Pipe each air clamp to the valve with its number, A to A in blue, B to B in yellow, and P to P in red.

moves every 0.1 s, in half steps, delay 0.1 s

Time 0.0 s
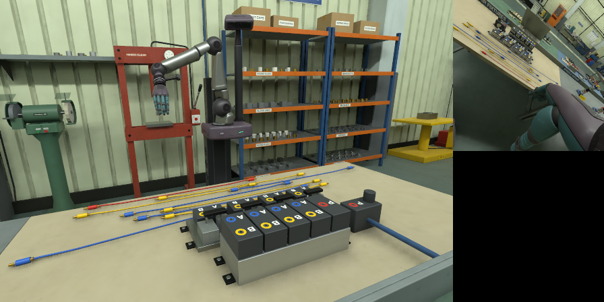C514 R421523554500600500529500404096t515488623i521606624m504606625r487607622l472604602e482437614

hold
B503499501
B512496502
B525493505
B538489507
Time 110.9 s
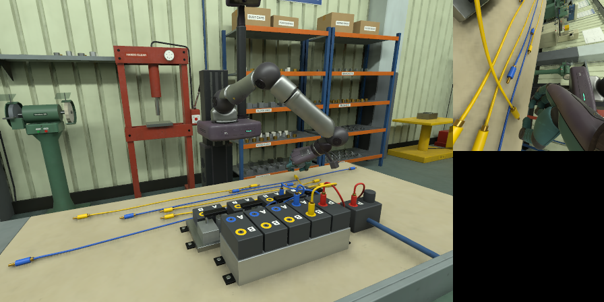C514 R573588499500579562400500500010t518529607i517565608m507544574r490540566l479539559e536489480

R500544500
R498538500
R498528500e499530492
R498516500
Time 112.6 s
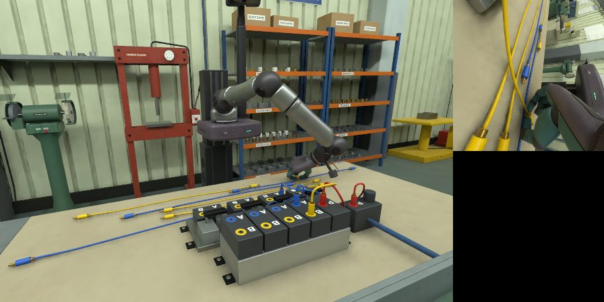C514 R574596498501579561400501501005t516530606i519555608m507544574r490540566l479539559e536495478

Rt506532479i506474476m500500497
Ri503474476m500500497r500500497l501501497
Rt507531477i506472474m500500497r500500497
Rt507530476m500500497l501501498
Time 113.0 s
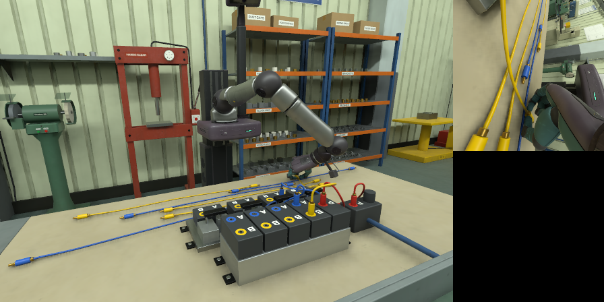C514 R574596498501580561400500501002t515534607i519557608m507544570r490540562l479540556e536495478

R495502503m500500497r500500497l500500498
R495498503
R495492503m500500497r500501497l500500498
R495482503t506528477i507469473m500500497l500501498
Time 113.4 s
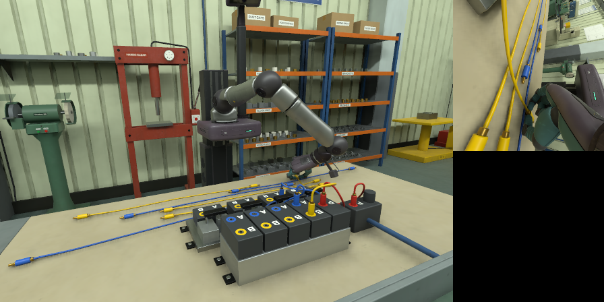C514 R574596498501580561400500501001t516535607i519558609m507544567r490540559l479540553e536494478

R496470499t506527479i507470474m500500497r500501498
R492456485t505523482i506472478m500500497r500501497l500501498
R489446466t504520486i505475482m500500497
R485434451490498496500t504516489i504478485r499501498l500501498
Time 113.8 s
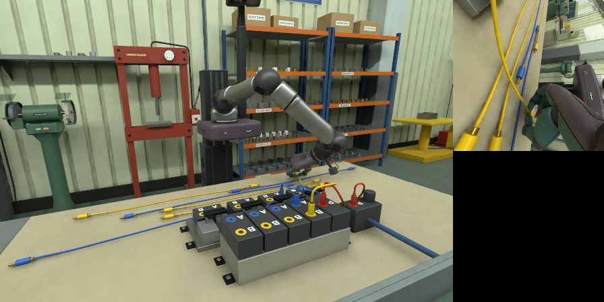C514 R573591497501579561400500501001t516535607i519558609m507544563r490542556l478541551e534490478

R482428445481494493500t503513491i503481488m500501499r499501499
R483428451469490491500m500502500r499502499l500501500
R484434457463488488500
R486438461459486488500
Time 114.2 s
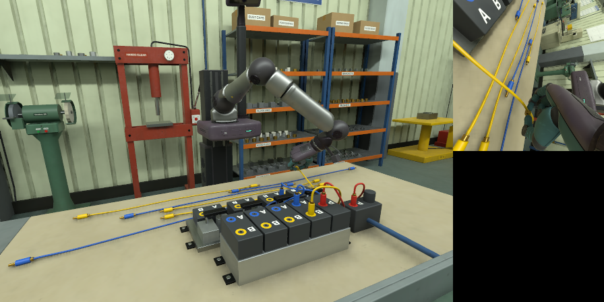C514 R571580488502586551400504498002t516534607i519557609m507545562r490543555l478542550e529478481

R486440463457486487500
R485442465463488490500m500499501r500500501l500499501
R487446468473490492500
R491462478485494496500
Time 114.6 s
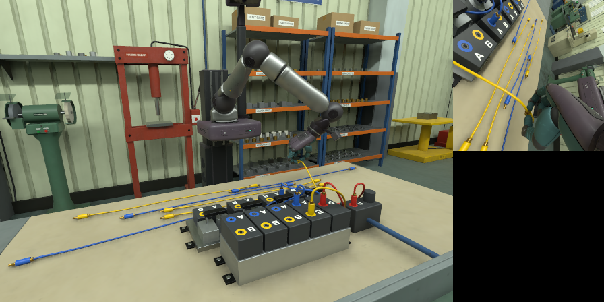C514 R569571481505595531401509488002t516534607i520557609m507545562r490543555l478542550e524464486

hold
hold
hold
hold
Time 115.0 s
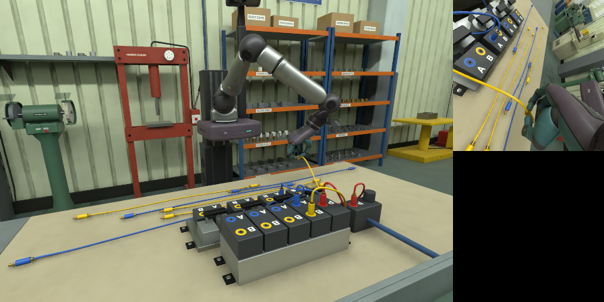C514 R569568479506596527401510486002t515534607i520557609m507545563r490543556l477542551e523462487

R499474494498500500500
R500446486496500497500
R504410474488498496500e483450534
R505390470483494493500e476438547
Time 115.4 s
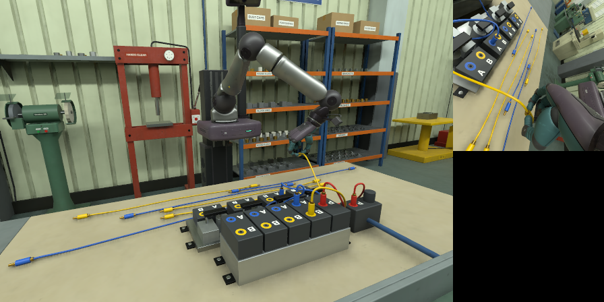C514 R569561477507597524402511486002t515534607i520557609m507545563r490543556l477542551e521458490

R507374467479492493500
R508368465477492492500
R508364463475492492500
R508366463473492492500
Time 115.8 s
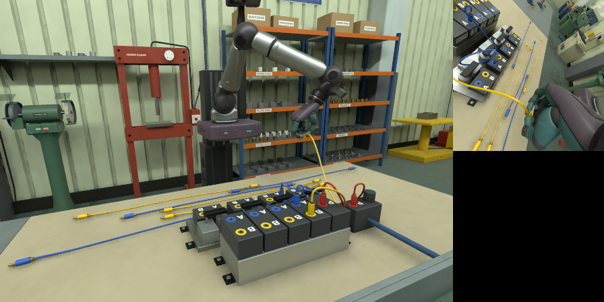C514 R571539470510599512403513480002t515534607i520557609m507545563r490543556l477542551e517447499

R508366463473492492500
R508368461475492492500
R512372449475492492500
R516380438475492492500
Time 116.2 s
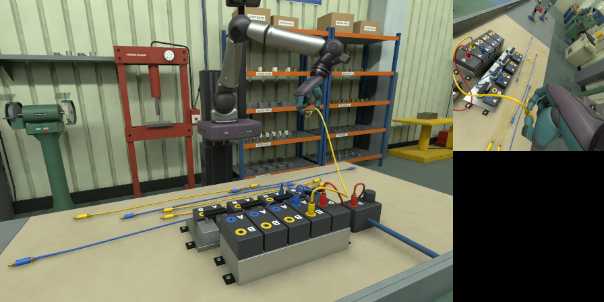C514 R573517462515599498405514473002t515534607i520557609m507545563r490543556l477542551e513440507

R523398419473492492500
R530418401473492492500t504517490i503480485l501500500
R536448386473492492500t505520487i505477481
R538476376473492492500t505523484i505475478
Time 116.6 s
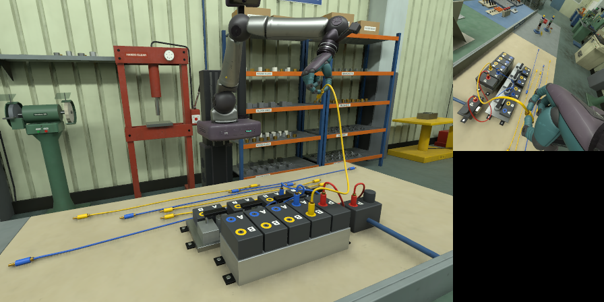C514 R578502446520597484407514467002t516534607i519557609m507545563r490543556l478542551e515441507

R533514378473492492500t506526481i506473475
R526546387473492492500t506529478i507471472
R510582410473492490500t507530477i508470471
R493610438473490490500
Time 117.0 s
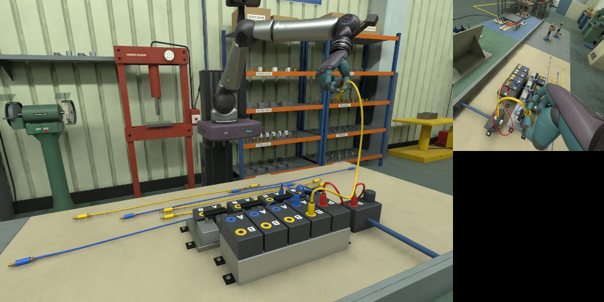C514 R584507426525592471409512461002t515534607i519557609m507545563r490543556l478542551e519448500

R477628468473490490500t507529477
R465636490473490490500
R455636501473492490500
R445630503475492490500
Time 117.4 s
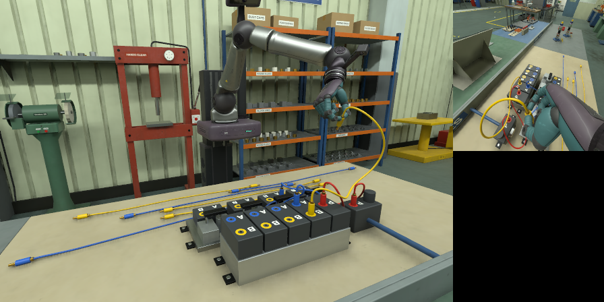C514 R580529422532585459412510454002t516535607i519557609m507545563r490543556l478542551e516448498

R426618496475492492500
R408602492475492492500
R387578484475492492500
R376556480475492490500
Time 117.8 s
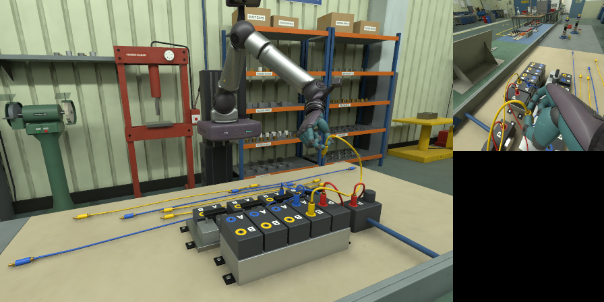C514 R567547420537577448415507448002t516535607i519558609m507545563r490543556l478542551e514448497

R367546483475492490500t506527479i508470472
R367546493475492492500t505524483i506473476m500501499r500501499l500501499
R375558511475492492500t505520487i506475480m500501498r500501498l500501498
R385570524477492492500t504516490i505479484
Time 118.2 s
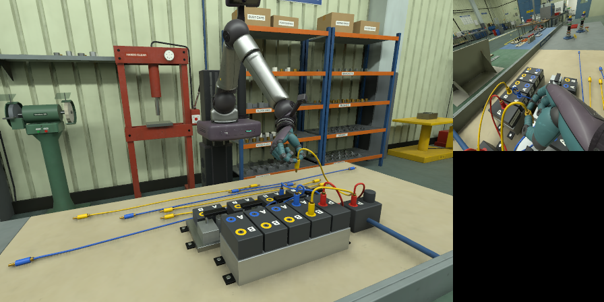C514 R545555417543567440417503444002t515535607i519557609m507546562r490544555l478543550e507448495

R408580532483494493500t504513492i504481486
R428584531489496494500t503513492i504482487l500499501
R458574522t503516490i505481485m500500501r500500501
R478560511t501515491i504483487
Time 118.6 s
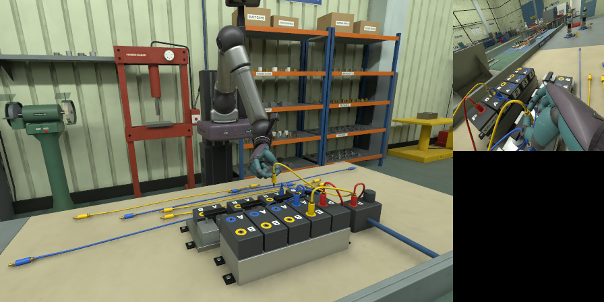C514 R531570422547561436419501441003t518533608i518556609m507546561r490544555l477542550e502457486

R493536505l501500501
hold
Rm500499501
hold
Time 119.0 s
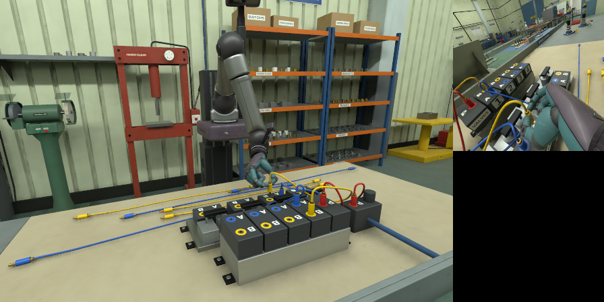C514 R531573422547560436419501441003t517533607i519556609m507546562r490544555l478542551e503461483

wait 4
R500498500
hold
hold
hold
R498508502493494503500
